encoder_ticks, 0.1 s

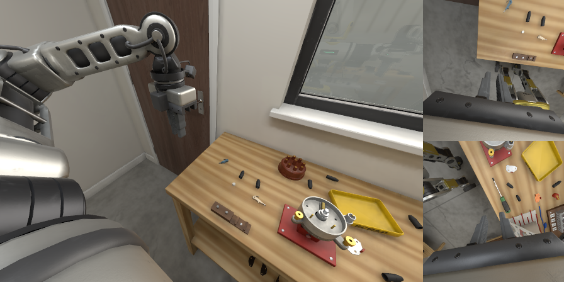R joints 131 73 -109 122 -69 101 -28, 331 -299 291, 0 0 -100, 98 -21 0, 26. L joints 129 74 -106 123 -70 102 44, 328 302 290, 0 -1 -100, -9 -100 1, 14. Torso joints 480. Base. Head 34 38. Camera 112 49 505, 65 44 -61, 56 -83 0
3541,2876,804,3441,1261,3197,1725,26,3516,2893,838,3447,1257,3205,2553,14,480,0,0,2048,2434,2479

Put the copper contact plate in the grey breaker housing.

3542,2879,805,3443,1261,3197,1724,26,3515,2890,838,3446,1257,3204,2555,14,480,0,0,2064,2433,2479
